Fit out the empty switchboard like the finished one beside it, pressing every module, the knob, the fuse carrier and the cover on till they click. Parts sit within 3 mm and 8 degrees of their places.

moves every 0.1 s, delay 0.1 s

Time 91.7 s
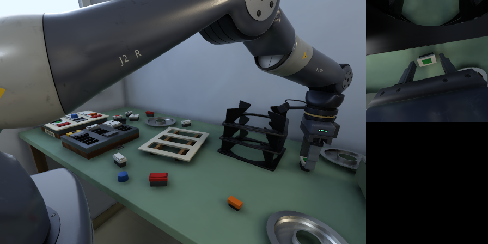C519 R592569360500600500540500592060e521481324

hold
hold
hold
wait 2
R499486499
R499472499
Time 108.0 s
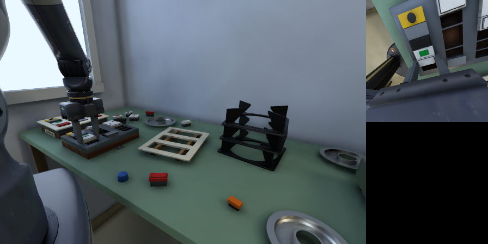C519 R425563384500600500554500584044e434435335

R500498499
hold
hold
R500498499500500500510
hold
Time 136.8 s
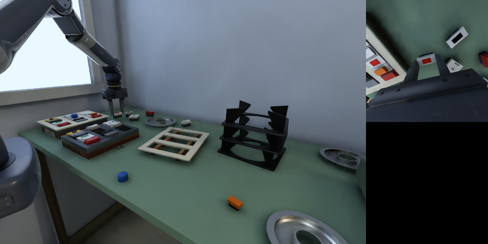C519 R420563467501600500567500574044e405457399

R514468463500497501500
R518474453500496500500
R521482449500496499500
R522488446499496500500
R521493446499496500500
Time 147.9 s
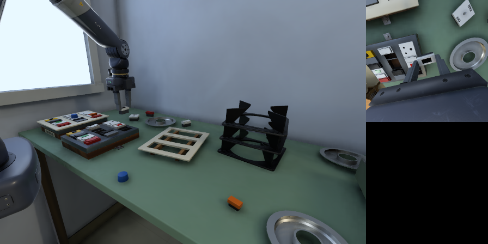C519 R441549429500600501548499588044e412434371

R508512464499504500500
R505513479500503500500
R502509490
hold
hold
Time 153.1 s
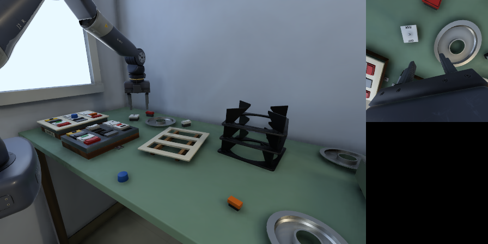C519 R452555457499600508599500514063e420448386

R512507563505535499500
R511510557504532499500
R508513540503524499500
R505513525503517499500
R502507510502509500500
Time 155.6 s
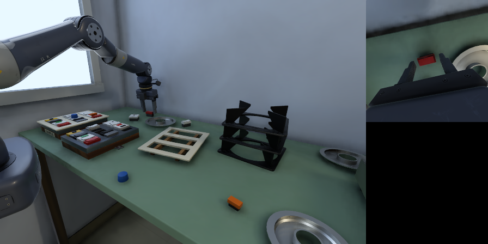C519 R457568487507599513589500455063e423479406

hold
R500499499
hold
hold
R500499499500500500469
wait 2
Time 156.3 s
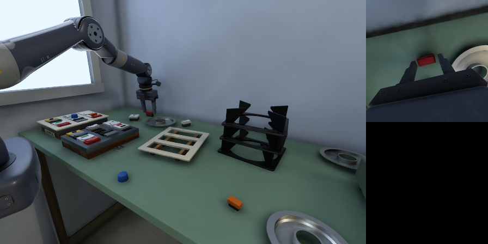C519 R457569487507599513589500455053e423480407

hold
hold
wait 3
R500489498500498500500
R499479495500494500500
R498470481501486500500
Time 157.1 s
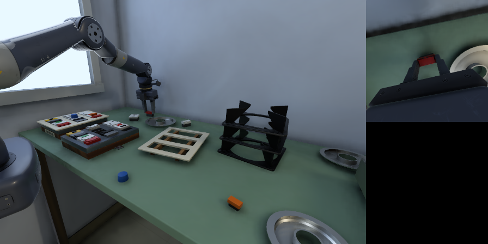C519 R457567487507599513590500456044e423479406

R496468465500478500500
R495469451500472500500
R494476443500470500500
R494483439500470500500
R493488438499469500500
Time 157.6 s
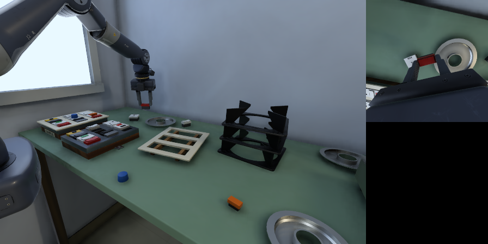C519 R455552468501599515600500496045e421454391

R494491436499469500500
R494494436499469500500
R494497436499469500500
R494501437500470500500
R494505440500471500500
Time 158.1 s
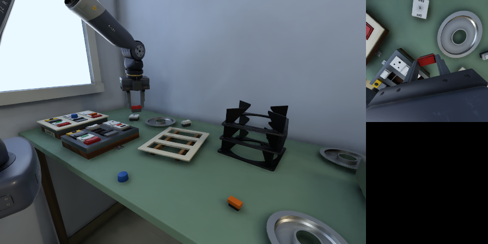C519 R452548434493599513585499552044e419437371

R495509445499473500500
R497512463499480500500
R498514478499486500500
R499509490500493500500
hold
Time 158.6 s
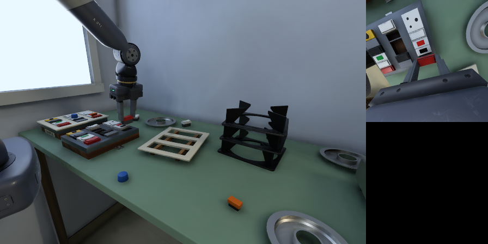C519 R449553410488599509556500583044e419432362

hold
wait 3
R500500500
hold
R500500500
hold
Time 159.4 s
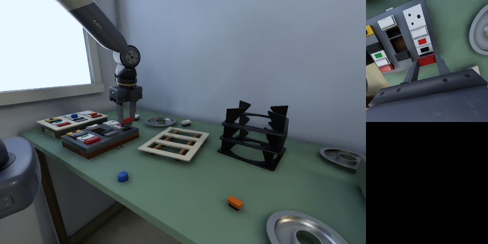C519 R449554410488599509555500584044e420432362

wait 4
R500503499499499499500
R499506499
R499508499
R499508499
R500509499
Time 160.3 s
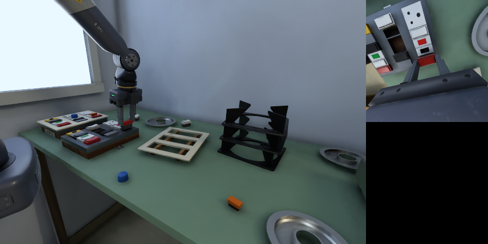C519 R449557410488599507554500584044e421433364

R500510499
R500512499
R500514499
R500516499
R500519499
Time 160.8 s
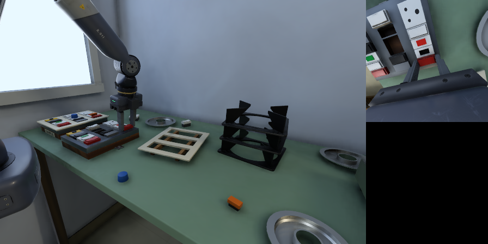C519 R449562410488599508554500584044e423436366

R500516499
hold
hold
R500508499
R500500499
R500499499
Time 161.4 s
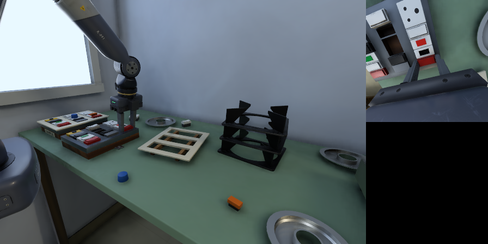C519 R449562410488599508554500584044e423436367

hold
hold
R500498499500501500510
hold
hold
hold
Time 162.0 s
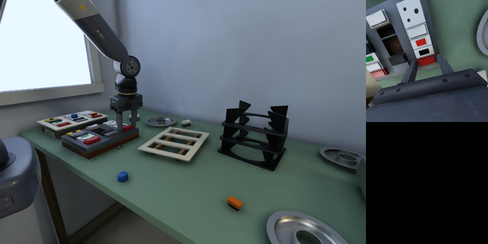C519 R449562410488599508555500584054e423436366

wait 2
R501490500500500499509
R506481503499501499500
R521477513499505499500
R537480523499508498500
R549486530498509498500
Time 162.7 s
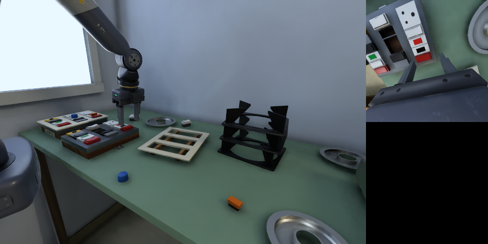C519 R453555412490599508558500582063e422434365

R553492533498509497500
R554497534498509497500
R556500535498510497500
R555504534498510497500
R554507533498510497500
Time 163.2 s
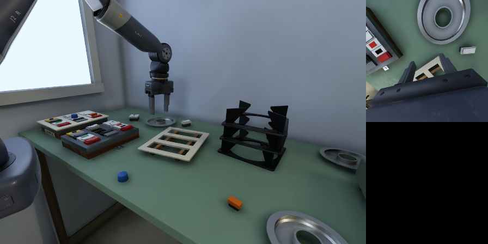C519 R482552430495600504571500570063e435448375

R550512532498509497500
R545516528498508498500
R531518519499506498500
R518518510499505498500
R507510504
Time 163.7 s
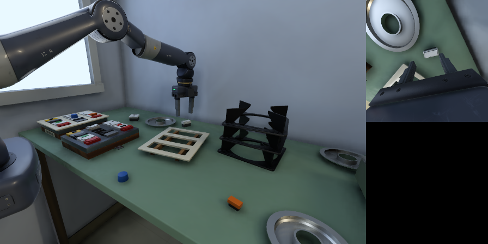C519 R506559446499600500581501558063e449477388

hold
hold
hold
hold
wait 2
R500503499
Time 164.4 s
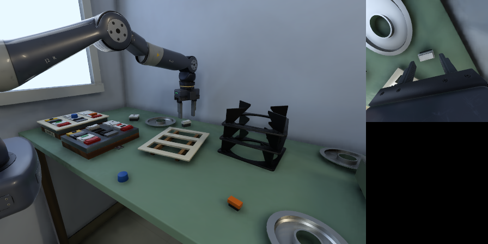C519 R508562447500600500583500556063e450481389

R500506499
R499507499
R499507499
R500507499
R500507499
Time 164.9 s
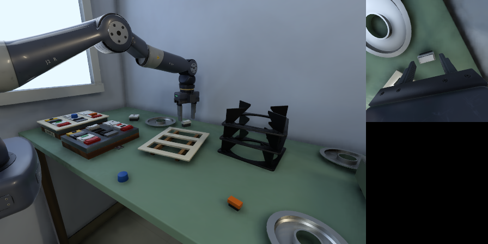C519 R508566447500600500583500556063e451482389

R500507499
R499507499
R499504499
hold
R500499499
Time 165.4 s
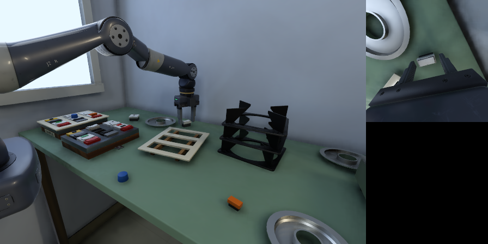C519 R508569447500600500583500556063e451484390

hold
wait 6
R499499499500500500469
hold
hold
hold
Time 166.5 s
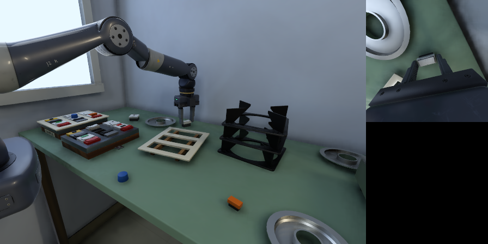C519 R508569447500600499583500556046e451484390

hold
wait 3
R499488498
R496477497501499500500
R482467491501496500500
R467465484500494500500
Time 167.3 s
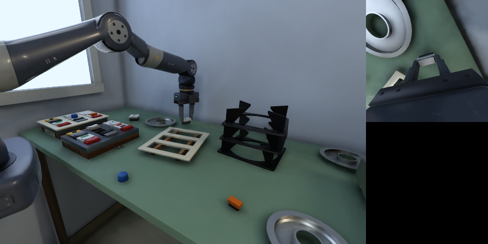C519 R507564447500600500582500557044e450480389

R453467478500494500500
R445475475499493500500
R442482473499493501500
R440486472499493501500
R441490471500493501500
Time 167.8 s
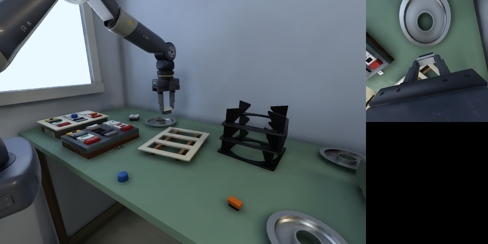C519 R483549436501600500575499567044e434450379

R439493471500493501500
R439495471500493501500
R440498472499493500500
R440501472499493500500
R440505472499493501500
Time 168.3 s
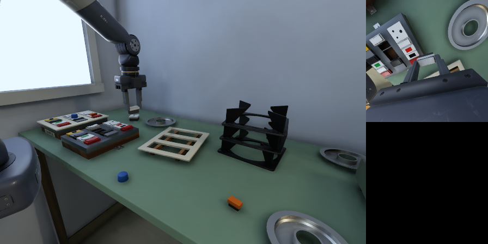C519 R450546421501600500565499576044e415432366

R445509474500493501500
R450514477500494501500
R464517483500495501500
R480517490
R493511496500499500500
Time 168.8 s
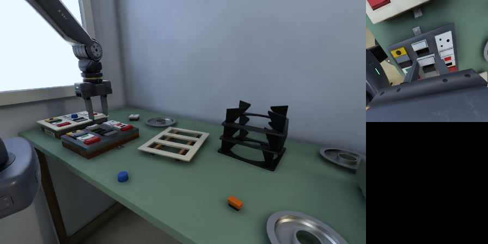C519 R423552408501600500556499583044e402427359

R498504498500499500500
R500500499
hold
hold
hold
hold
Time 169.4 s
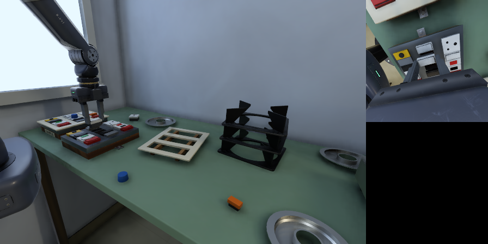C519 R421555407500600500554500584044e402427360

R501500500
hold
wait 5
R500503499
R500506500
R500508500
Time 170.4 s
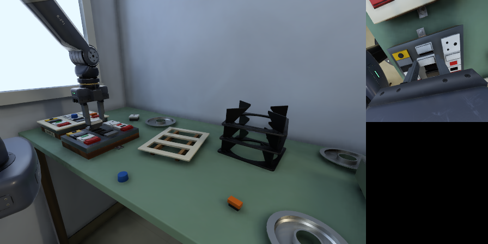C519 R421556407500600500554500584044e403427361

R500508500
R500509499
R500510499
R500512499
R500514499
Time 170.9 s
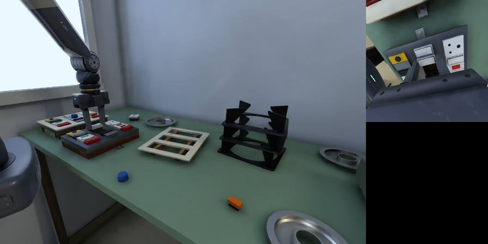C519 R421561408500600500554500584044e404429365

R500516499
R500519499
R500516499
hold
hold
R500507499
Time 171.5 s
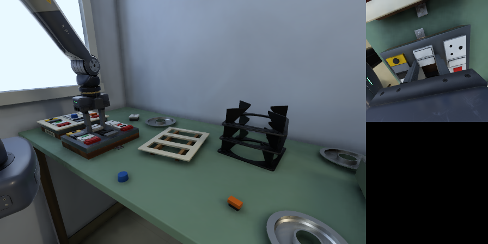C519 R421563408500600500554499584044e405431368

R500500499
R500499499
hold
hold
R500498499500500500510
hold
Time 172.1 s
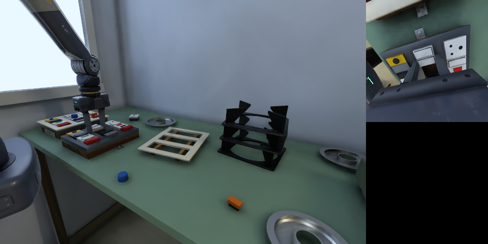C519 R421563408500600500554499584044e405431367

hold
hold
hold
hold
R495500503
R490500507
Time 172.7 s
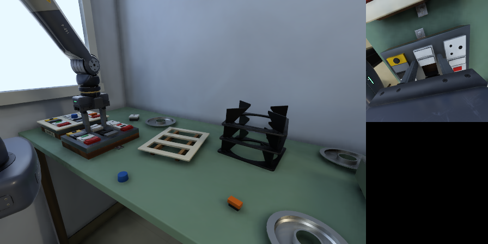C519 R420562408500600500554499584054e405430367

R487500508
R487500507
R492500504
hold
hold
